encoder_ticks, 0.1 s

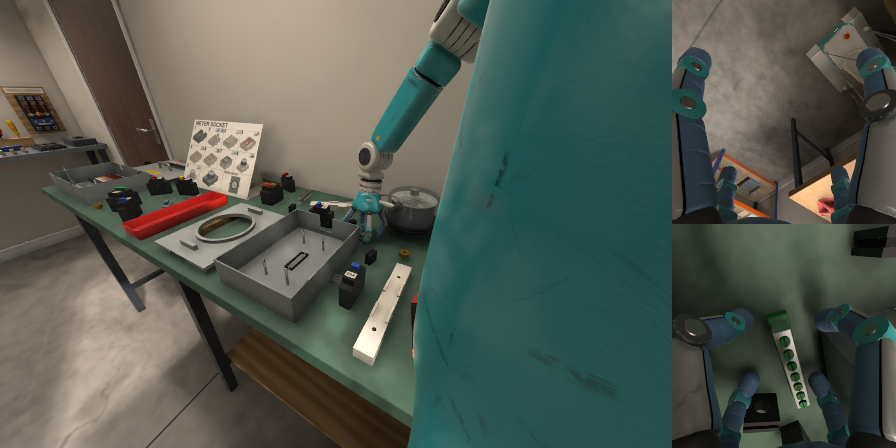R joints 60 82 -119 77 -42 34 123, 324 -586 19, 1 17 -99, 85 51 9, 66, tips 0 -39 123, 39 0 123, 0 40 123, -39 0 123. L joints 96 53 -64 83 -77 107 -37, 494 218 447, 0 0 -100, 0 -100 0, 126, tips 0 73 123, 73 0 123, 0 -73 123, -73 0 123. Torso joints 596. Base. Head -60 30. Camera 121 -78 365, 43 -75 -50, -87 -50 0
2733,2981,692,2922,1565,2436,3449,66,0,-39,123,39,0,123,0,40,123,-39,0,123,3142,2655,1319,2991,1177,3260,1627,126,0,73,123,73,0,123,0,-73,123,-73,0,123,596,0,0,2048,1366,2389

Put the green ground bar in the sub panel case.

2741,2989,689,2930,1559,2440,3454,56,0,-34,123,34,0,123,0,34,123,-34,0,123,3142,2656,1319,2991,1177,3260,1627,126,0,73,123,73,0,123,0,-73,123,-73,0,123,596,0,0,2048,1366,2389
